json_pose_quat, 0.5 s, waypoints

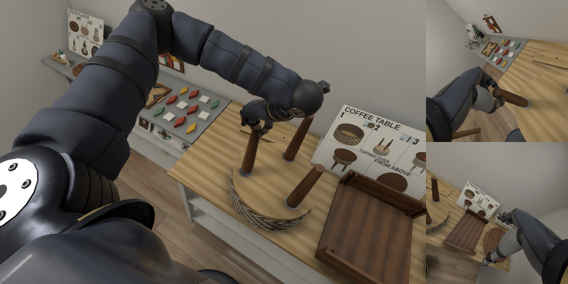R 442 -303 1451, 0 0 -100, 100 0 0, 96, tips 15 -12 123, 21 106 124, 4 106 125, -13 107 122, -28 104 102. L 511 187 1190, 0 0 -100, -34 -94 0, 11, tips 16 -28 124, 15 -63 125, 7 -45 63, -10 -42 56, -22 -42 51. Base. Head 37 52. Camera 111 45 1641, 49 37 -78, 60 -80 0
{"right": {"position": [0.442, -0.303, 1.451], "rotation": [0.000, -0.707, -0.707, 0.000], "gripper": 0.096, "thumb": [0.015, -0.012, 0.123], "index": [0.021, 0.106, 0.124], "middle": [0.004, 0.106, 0.125], "ring": [-0.013, 0.107, 0.122], "little": [-0.028, 0.104, 0.102]}, "left": {"position": [0.511, 0.187, 1.190], "rotation": [0.001, -0.985, 0.172, 0.000], "gripper": 0.011, "thumb": [0.016, -0.028, 0.124], "index": [0.015, -0.063, 0.125], "middle": [0.007, -0.045, 0.063], "ring": [-0.010, -0.042, 0.056], "little": [-0.022, -0.042, 0.051]}, "base": [0.000, 0.000, 0.000], "head": [0.648, 0.901]}

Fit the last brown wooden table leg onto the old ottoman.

{"right": {"position": [0.442, -0.302, 1.451]}, "left": {"position": [0.510, 0.189, 1.180], "rotation": [0.000, -0.986, 0.168, 0.000], "gripper": 0.000, "thumb": [0.020, -0.062, 0.109], "index": [0.022, -0.029, 0.109], "ring": [-0.010, -0.042, 0.057], "little": [-0.021, -0.041, 0.052]}, "head": [0.647, 0.901]}
